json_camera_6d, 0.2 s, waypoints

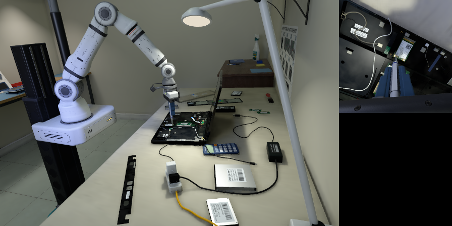R 15 -3 1186, 10 93 35, -31 -31 90, 11. Base. Camera 505, -9 -93 -35
{"arm": {"position": [0.015, -0.003, 1.186], "rotation": [-0.945, 0.198, -0.260, -0.312, -0.308, 0.899], "gripper": 0.011}, "base": [0.000, 0.000, 0.000]}

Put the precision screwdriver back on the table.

{"arm": {"position": [0.014, -0.004, 1.189], "rotation": [-0.742, 0.304, -0.597, -0.662, -0.199, 0.722], "gripper": 0.000}, "base": [0.000, 0.000, 0.000]}
